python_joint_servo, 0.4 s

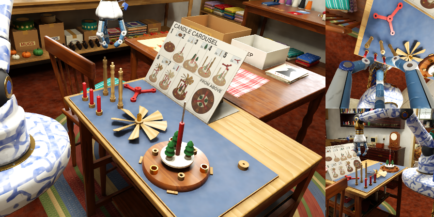R joints -68 38 -49 79 27 77 109, 471 306 248, -1 -3 -100, -2 -100 3, 30, tips 0 -23 146, 20 12 147, -20 12 147. Torso joints 518. Base. Camera 82 -640 606, 48 70 -52, 85 -52 9
arm.servo_j([-1.182, 0.669, -0.858, 1.374, 0.473, 1.341, 1.911])
arm.gripper.move(0.030)
arm.move_thumb(0.000, -0.023, 0.146)
arm.move_index(0.020, 0.012, 0.147)
arm.move_middle(-0.020, 0.012, 0.147)
torso.move(0.518)
base.move(0.000, 0.000, 0.000)

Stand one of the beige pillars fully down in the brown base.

arm.servo_j([-1.192, 0.758, -0.794, 1.337, 0.538, 1.262, 1.948])
arm.move_index(0.020, 0.011, 0.147)
